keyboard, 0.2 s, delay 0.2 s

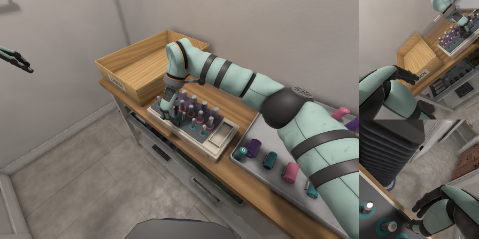R -26 391 325, 15 98 15, -65 21 -73, 15, tips 13 26 105, 18 53 105, 4 53 105. L -412 198 277, 0 100 0, -54 0 -84, 81, tips 13 10 103, 18 -89 104, 3 -90 105. Base. Head 3 40. Camera 1292, -1 79 61, 100 1 0

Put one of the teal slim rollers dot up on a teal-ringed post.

R> r19 s1
